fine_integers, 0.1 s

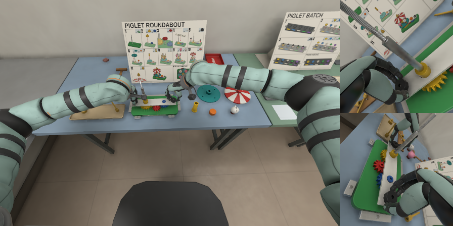R 552 -10 57, -1 -1 -100, 38 92 -2, 24, tips 13 21 104, 20 58 105, 4 57 105. L 541 179 57, -1 1 -100, -99 -15 1, 24, tips 12 -21 105, 20 -57 105, 5 -58 105. Base. Head 1 46. Camera 171 1 518, 54 1 -84, 2 -100 0
55217,-1004,5659,-6109,-30752,248,2376,1347,2111,10450,2044,5785,10513,425,5709,10516,54113,17930,5672,23838,-20454,-204,2421,1213,-2055,10453,2016,-5701,10525,497,-5772,10546,0,0,0,166,8032

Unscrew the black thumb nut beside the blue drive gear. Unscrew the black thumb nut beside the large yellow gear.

55020,-942,5719,-12381,-28839,74,2846,1347,1811,10450,1944,5935,10518,448,5957,10509,54095,18074,5717,18926,-25010,-110,2875,1201,-1791,10455,2016,-5933,10529,497,-5972,10546,-7,6,-2,169,8026
